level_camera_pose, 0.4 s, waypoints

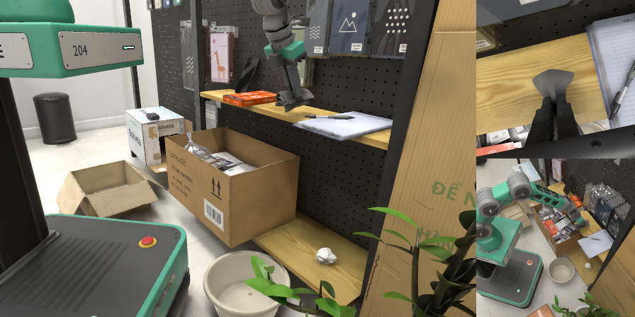R 168 146 916, 34 91 25, 58 0 -81, 7. Camera 785, 0 36 93, 100 0 0
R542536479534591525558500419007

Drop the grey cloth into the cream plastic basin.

R516540450527595516550501413004
